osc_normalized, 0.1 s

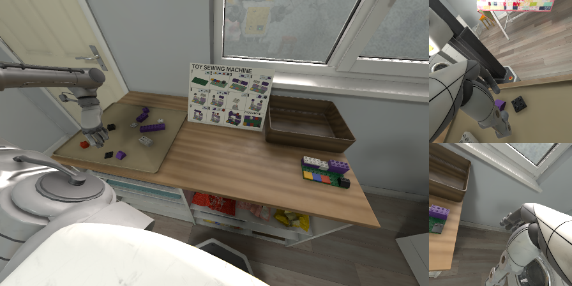R 463 -469 248, 0 0 -100, 97 -26 0, 104, tips 9 -10 133, 25 112 135, 7 113 135, -11 113 131. L 312 640 81, 0 0 -100, 74 67 0, 23, tips 15 -23 122, 17 -78 124, 7 -47 80, -11 -43 71. Base. Head 24 48. Camera 125 32 535, 61 27 -74, 41 -91 0

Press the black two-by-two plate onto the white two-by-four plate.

[0.000, 0.000, 0.000, 0.000, 0.000, 0.000, -1.00, 0.000, 0.000, 0.000, 0.000, 0.000, 0.000, 0.000, 0.000, 0.000, 0.000, 0.000, 0.000, -0.033, 0.006, -0.080, 0.000, 0.000, 0.000, 0.56, 0.000, 0.000, 0.000, 0.000, 0.000, 0.000, 0.000, 0.000, 0.000, 0.000, 0.000, 0.000, 0.000, 0.000, 0.000, 0.000, 0.000]
